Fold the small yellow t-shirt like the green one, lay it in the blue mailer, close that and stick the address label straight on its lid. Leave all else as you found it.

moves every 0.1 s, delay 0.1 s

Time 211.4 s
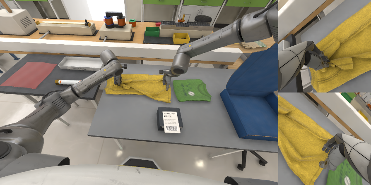C553 R545640371499597478502522597043t514521634i525580636m507580635r489580632e593522322 L463648384499594465498465406000t517457636i526445636m504448634r489449631e404607313 E506553

R499495483505501499500e506499497 Lt506455475
R499497480505501500500 Lt506455475
R499497479505501500500 Lt506455475
R499498478505502499500 Lt506455475
R499498478505502499500 Lt506455475
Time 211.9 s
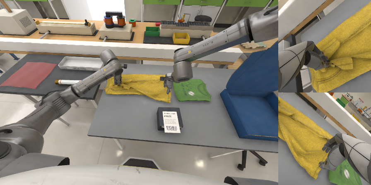C553 R544638362499599488504512599044t514520634i524581636m507581635r489581631e597519320 L463647384499594465498465406000t517457636i526445636m504448634r489449631e404607313 E506553

R499500481504501499500 Lt506455475
R499501483504501500500 Lt506455475
R499505483504502500500 Lt506455475
R499510483503502499500 Lt506455475
R498514486502502499500 Lt506455475
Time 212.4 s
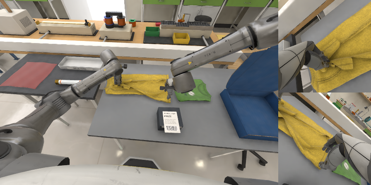C553 R544639353499600497507503600044t514520634i524581636m507581635r489581631e600523320 L463647384499594465498465406000t517457636i526445636m504448634r489449631e404607313 E506553

R499516489502502500500 Lt506455475
R499515493502501500500 Lt506455475
R500514496 Lt506455475
R500512498e495510504 Lt506455475
R500508499 Lt506455475
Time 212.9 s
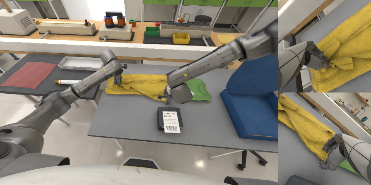C553 R543647348500600500510500600044t514520634i524581636m507581635r489581631e599532322 L463647384499594465498465406000t517457636i526445636m504449634r489449631e404607313 E506553

R500505499 Lt506455475
Lt506455475
Lt506455475
Lt506455475
Lt506455475
Lt506455475
Lt506455475
R500500499 Lt506455475
R500502499 Lt506455475
